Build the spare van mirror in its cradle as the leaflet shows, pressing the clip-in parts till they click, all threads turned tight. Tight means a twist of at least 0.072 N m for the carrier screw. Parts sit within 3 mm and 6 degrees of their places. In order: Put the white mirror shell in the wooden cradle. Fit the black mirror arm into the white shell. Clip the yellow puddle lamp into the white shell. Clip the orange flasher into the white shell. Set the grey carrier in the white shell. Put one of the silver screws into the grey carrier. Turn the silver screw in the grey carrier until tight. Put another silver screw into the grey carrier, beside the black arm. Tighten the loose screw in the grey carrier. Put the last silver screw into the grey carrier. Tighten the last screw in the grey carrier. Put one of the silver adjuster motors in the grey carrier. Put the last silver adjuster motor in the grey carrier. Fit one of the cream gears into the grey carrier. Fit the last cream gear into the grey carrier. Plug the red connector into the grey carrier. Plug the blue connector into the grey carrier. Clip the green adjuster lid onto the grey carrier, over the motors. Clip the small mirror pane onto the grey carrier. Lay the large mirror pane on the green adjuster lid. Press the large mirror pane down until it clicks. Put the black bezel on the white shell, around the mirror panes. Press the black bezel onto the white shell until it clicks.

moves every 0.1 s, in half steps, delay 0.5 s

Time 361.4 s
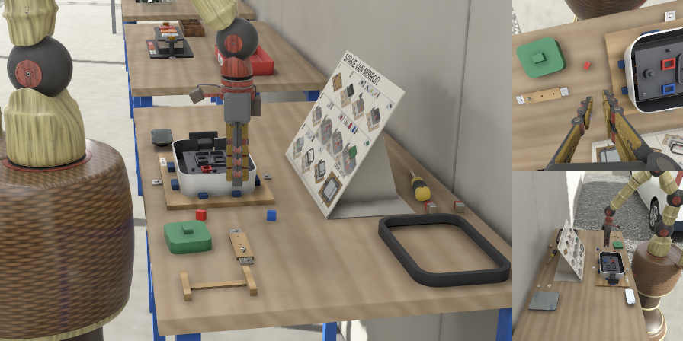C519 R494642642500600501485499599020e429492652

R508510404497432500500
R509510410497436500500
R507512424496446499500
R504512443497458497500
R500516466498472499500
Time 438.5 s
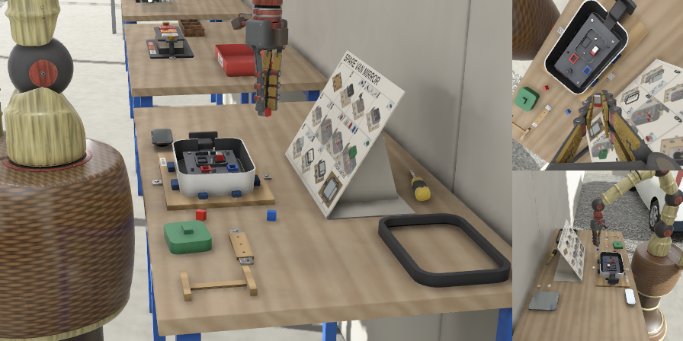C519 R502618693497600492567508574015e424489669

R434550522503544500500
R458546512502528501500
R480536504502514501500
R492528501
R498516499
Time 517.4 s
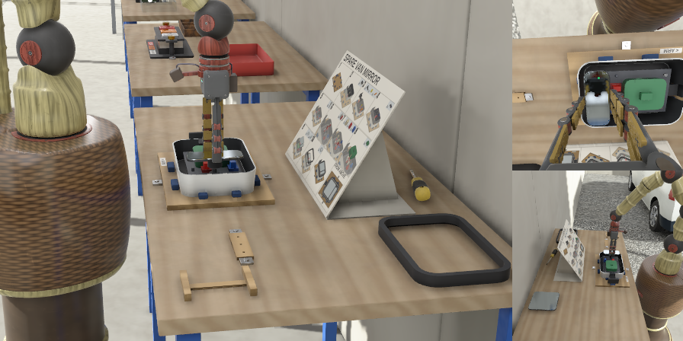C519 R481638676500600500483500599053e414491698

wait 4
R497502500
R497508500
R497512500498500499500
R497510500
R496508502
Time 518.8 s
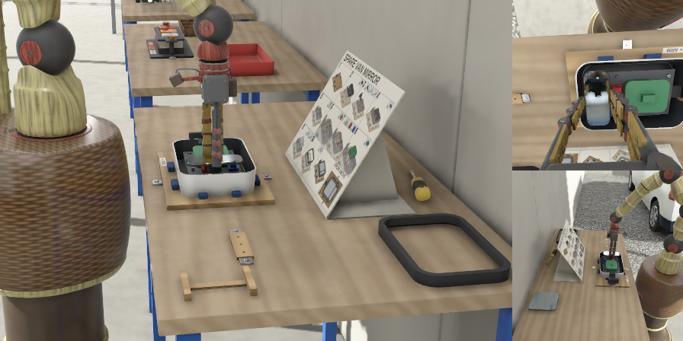C519 R480641677500600500483500599053e416492698

R497514500
R497522500
R497528500
R497528500
hold
R497522500
R497514500
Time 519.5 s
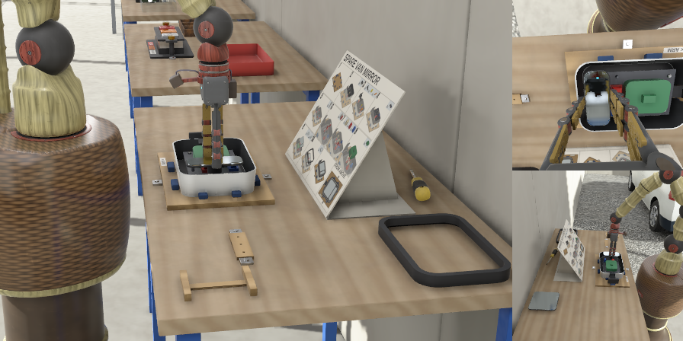C519 R480641677500600500483500599053e417492697

R497508500
R497502500
R497500500
hold
hold
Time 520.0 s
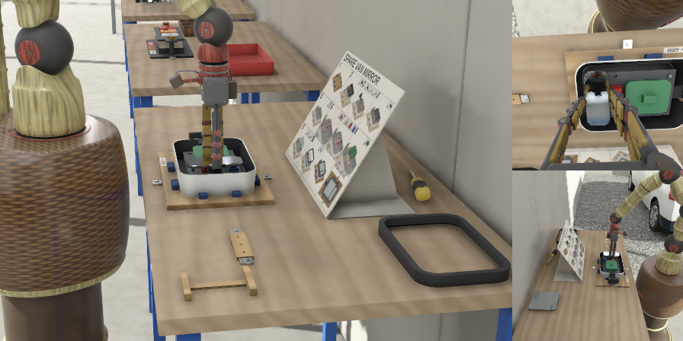C519 R480641677500600500483500599053e417492697

R497500500500500500510
R497500500500500500508
hold
hold
hold
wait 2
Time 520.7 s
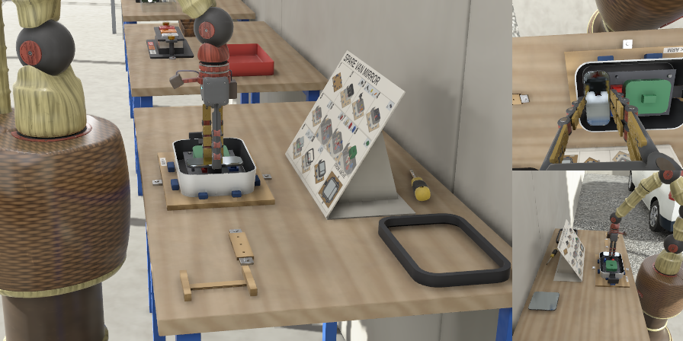C519 R480641677500600500483500599053e416492697

hold
hold
hold
R497484503
R499468507500498500519
R504456530498496499500
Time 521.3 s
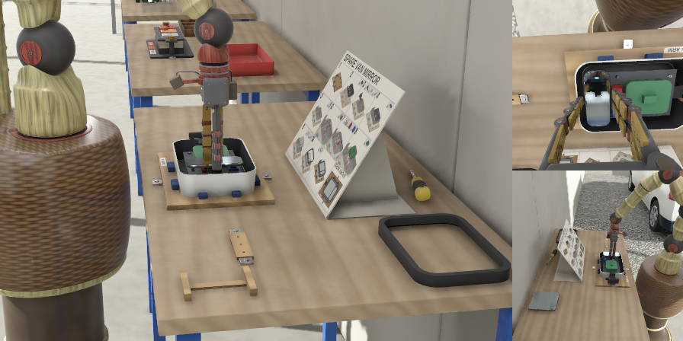C519 R480642677500600500483500599061e417492697

R510456559500492500500
R517474588500488500500
R525494606500484500500
R526506614500484500500
R527508616503484500500
R526506614503484500500
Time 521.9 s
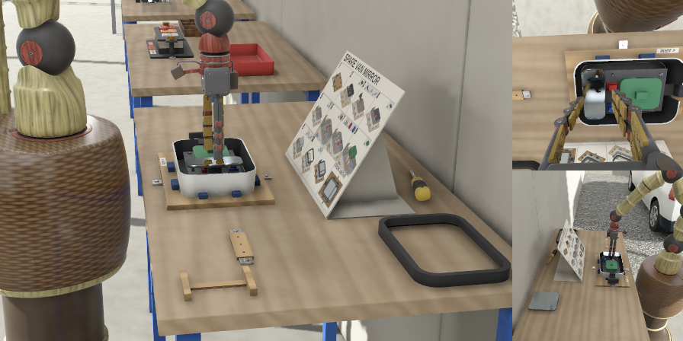C519 R482634685500600499479501598068e412490701

R526508614503484500500
R526506617503484500500
R526508617504484498500
R526506617504482498500
R526508614503482500500
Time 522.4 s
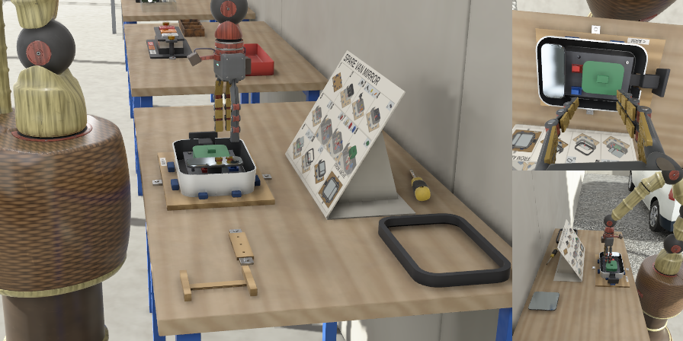C519 R489635710500600498467501594080e416491709

R527506616503484500500
R530508615503484500500
R540508610503484500500
R550508604503482500500
R568508593503482500500
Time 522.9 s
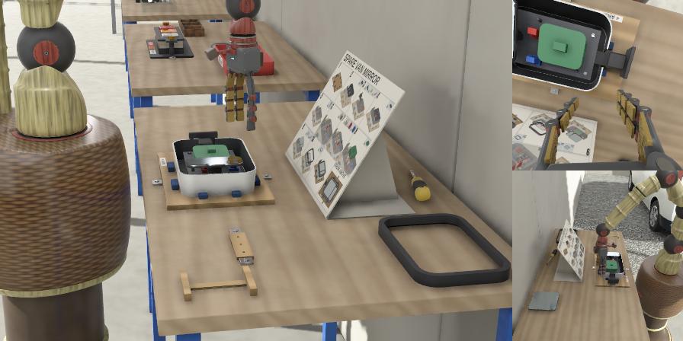C519 R496638743500600498452501588080e424494720

R583508582504482498500
R596508566504484498500
R601506558501484498500
R605506553501484498500
R603508555501484498500
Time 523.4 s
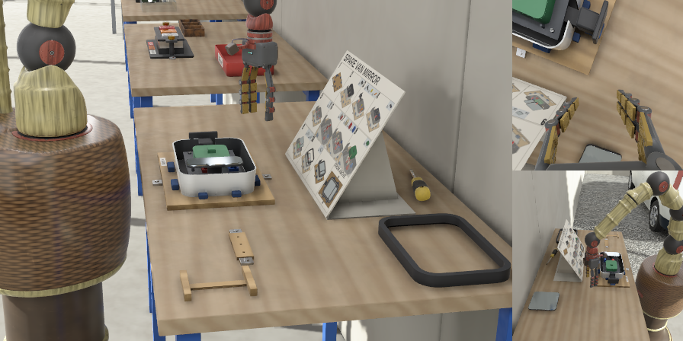C519 R509640770499600499440501580080e436502733

R603508555501484498500
R603506555503484497500
R603506555503484497500
R599506551501484498500
R584508543501486498500
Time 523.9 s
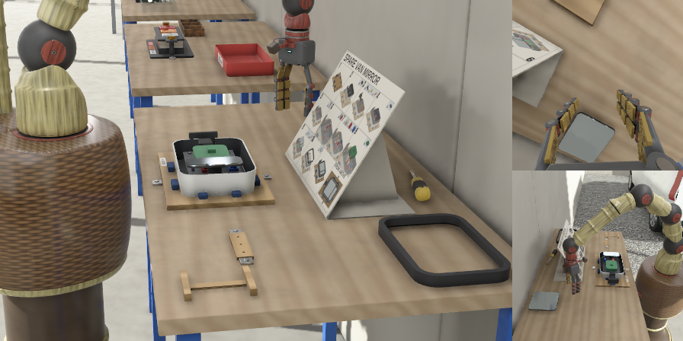C519 R535642785499600499429500571080e454516744

R563512531503490497500
R535516517503494497500
R516518506
R504514501
R501510498
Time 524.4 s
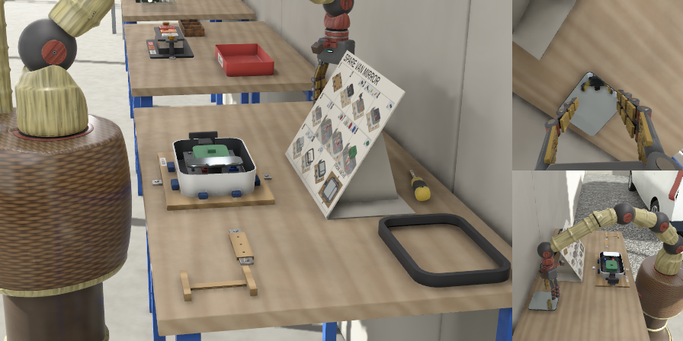C519 R560645798499600499420499561080e470538752

hold
hold
hold
hold
hold
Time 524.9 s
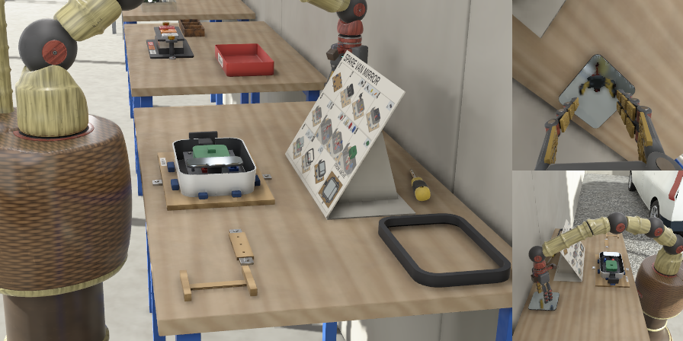C519 R564649800500600500419500559080e474546754

hold
R498496496
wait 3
R497508497498498499500
R498518496
R497530495
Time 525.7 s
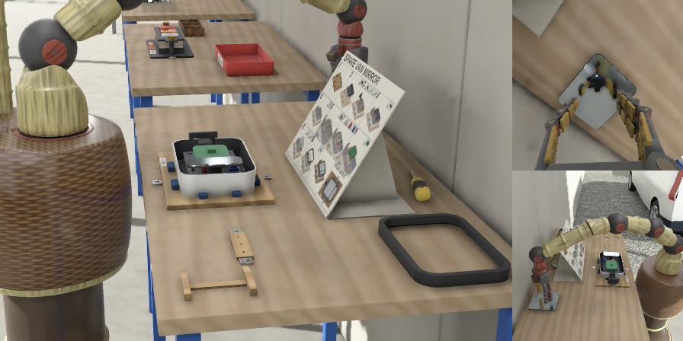C519 R564649799500600500419500559080e474546754

R497528495500498500500
R492522493
R485510493
R472502487
R456504481
R449502480
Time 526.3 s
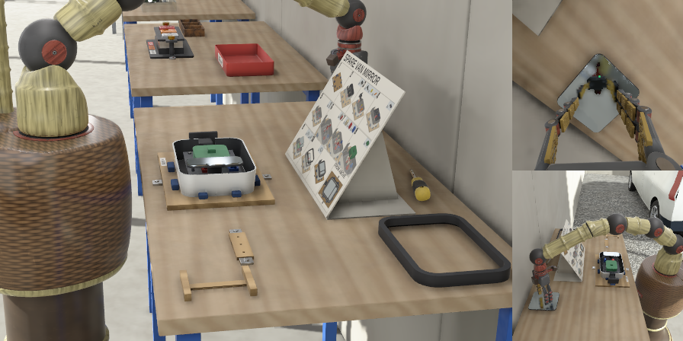C519 R564654799500600499419501559080e475548754

R447502478
R449502480
R449502480
R449502480499502502500
R449502477
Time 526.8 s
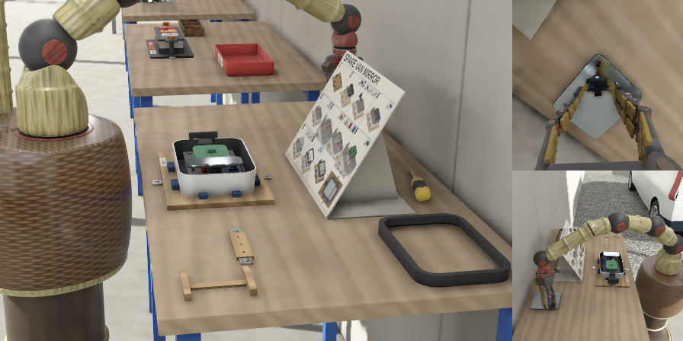C519 R558656796501600500418500558080e471541753

R449502477
R449502477
R449502480
R447502478
R449502477
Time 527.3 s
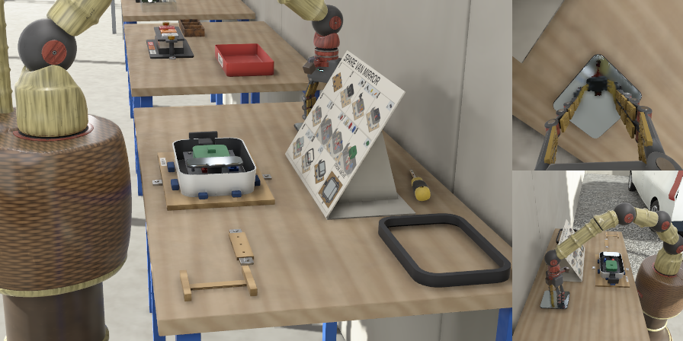C519 R546656792500600500419500559080e464531750

R449502477
R450502478
R450502478
R450502478
R452500480
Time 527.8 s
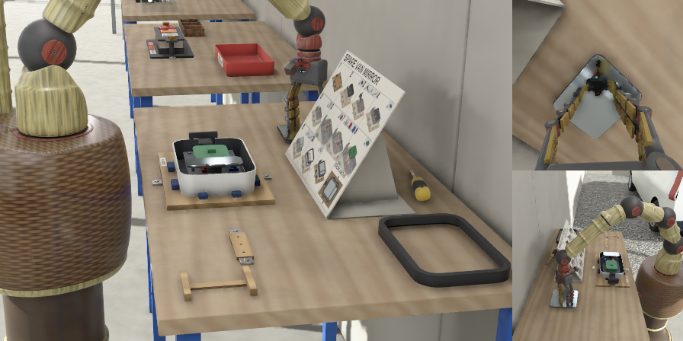C519 R534656787500600500419500559080e458523747

R463496484
R477488490
R491478495
R498470499
R501476498
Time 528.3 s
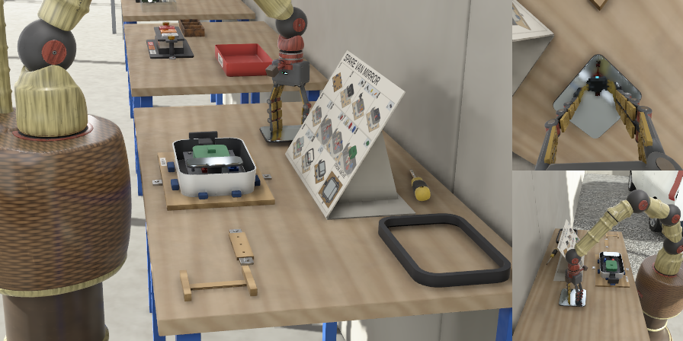C519 R521656782500600500419500559080e451517745

hold
hold
hold
hold
R498484499501502498500
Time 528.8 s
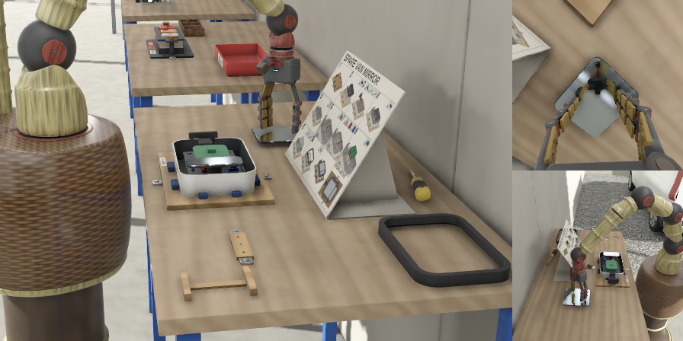C519 R518652781500600499419501559080e448514743

R496472502500504497460
R497462513492514491460
R495462525485526484460
R494464537478540476500
R492466543471546472500
